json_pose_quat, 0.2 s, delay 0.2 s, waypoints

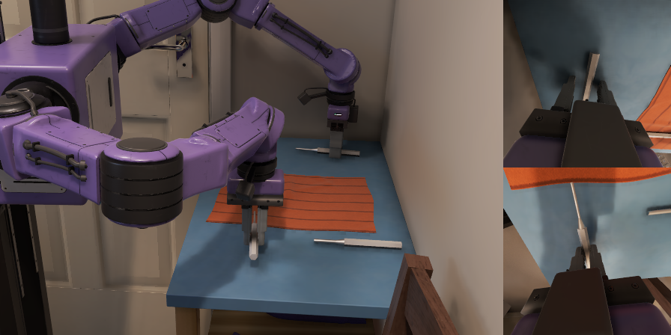R 414 -143 819, -1 0 -100, 100 -2 -1, 14. L 620 330 794, 0 0 -100, -19 -98 0, 44. Base. Camera 402 -1086 1377, 1 91 -41, 100 0 2
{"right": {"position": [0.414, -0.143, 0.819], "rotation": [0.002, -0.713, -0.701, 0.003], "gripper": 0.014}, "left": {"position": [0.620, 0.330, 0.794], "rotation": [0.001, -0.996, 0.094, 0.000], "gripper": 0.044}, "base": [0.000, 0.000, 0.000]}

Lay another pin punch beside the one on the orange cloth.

{"right": {"position": [0.414, -0.046, 0.837], "rotation": [0.002, -0.711, -0.703, 0.004], "gripper": 0.000}, "left": {"position": [0.620, 0.330, 0.793], "rotation": [0.001, -0.996, 0.090, -0.001]}, "base": [0.000, 0.000, -0.001]}
